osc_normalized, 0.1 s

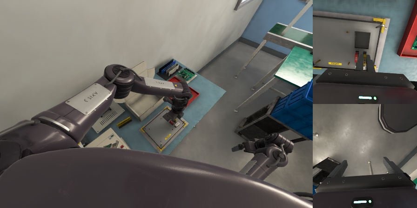R 317 -469 48, 0 0 -100, 0 100 0, 110. L 458 -52 46, 0 0 -100, 81 -59 0, 7. Base. Head 10 58. Camera 123 10 741, 52 9 -85, 17 -99 0

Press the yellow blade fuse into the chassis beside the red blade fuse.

[0.000, 0.000, 0.000, 0.000, 0.000, 0.000, -1.00, -0.002, 0.005, 0.000, 0.000, 0.000, 0.000, 0.99, 0.000, 0.000, 0.000, 0.000, 0.000]
